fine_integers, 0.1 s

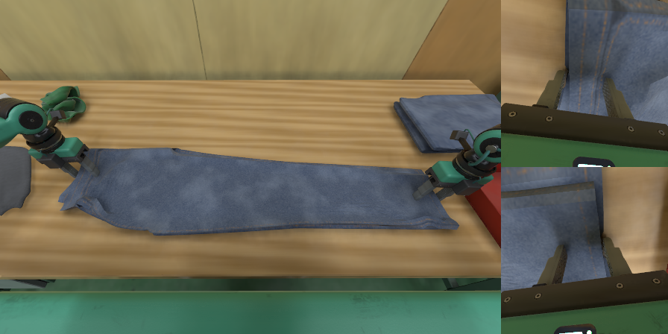R 432 -485 815, 0 8 -100, -1 -100 -8, 51. L 512 485 815, 0 -9 -100, 0 -100 9, 54. Base. Head 0 52. Camera 127 0 1335, 61 0 -79, 0 -100 0
43248,-48521,81491,-30597,146,2,5123,51189,48527,81529,30537,1,8,5367,0,0,0,-14,9074

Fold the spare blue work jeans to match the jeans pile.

43331,-48257,81322,-30595,143,36,4832,51216,48255,81153,30581,-3,-42,5214,1,0,-1,-30,9074
